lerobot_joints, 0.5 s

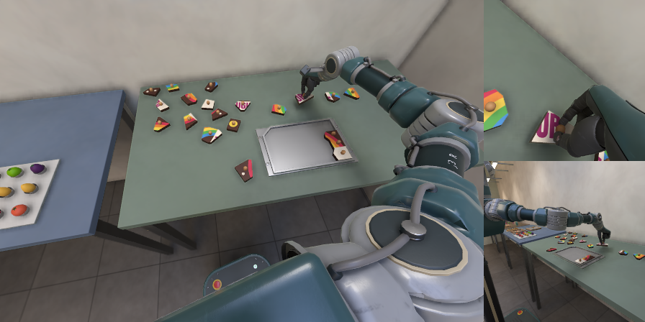R joints 59 68 -63 68 73 -47 11, 614 -513 61, 0 0 -100, 98 -17 1, 1, tips 15 36 125, 16 60 126, 7 44 67, -10 41 59, -21 40 54. Torso joints 715. Base. Head -22 58. Camera 119 -32 571, 49 -19 -85, -38 -93 0
{"j1.pos": 58.5, "j2.pos": 68.2, "j3.pos": -63.0, "j4.pos": 68.5, "j5.pos": 73.2, "j6.pos": -46.5, "j7.pos": 11.3, "grip.pos": 1, "thumb_x.pos": 14.9, "thumb_y.pos": 35.7, "thumb_z.pos": 124.7, "index_x.pos": 15.5, "index_y.pos": 60.1, "index_z.pos": 125.6, "middle_x.pos": 6.7, "middle_y.pos": 43.9, "middle_z.pos": 66.7, "ring_x.pos": -9.6, "ring_y.pos": 40.5, "ring_z.pos": 59.0, "little_x.pos": -21.1, "little_y.pos": 39.9, "little_z.pos": 53.8, "t1.pos": 714.8, "forward.pos": 0.0, "left.pos": 0.0, "turn_left.pos": 0.0, "pan.pos": -22.0, "tilt.pos": 58.2}

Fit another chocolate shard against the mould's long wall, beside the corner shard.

{"j1.pos": 47.8, "j2.pos": 92.4, "j3.pos": -65.3, "j4.pos": 107.6, "j5.pos": 54.7, "j6.pos": -46.5, "j7.pos": 55.1, "grip.pos": 0, "thumb_x.pos": 15.3, "thumb_y.pos": 43.7, "thumb_z.pos": 122.6, "index_x.pos": 16.7, "index_y.pos": 52.1, "index_z.pos": 123.4, "middle_x.pos": 6.8, "middle_y.pos": 44.9, "middle_z.pos": 64.2, "ring_x.pos": -9.7, "ring_y.pos": 40.9, "ring_z.pos": 58.2, "little_x.pos": -21.0, "little_y.pos": 40.3, "little_z.pos": 52.5, "t1.pos": 714.8, "forward.pos": -0.1, "left.pos": 0.0, "turn_left.pos": 0.0, "pan.pos": -22.0, "tilt.pos": 58.2}
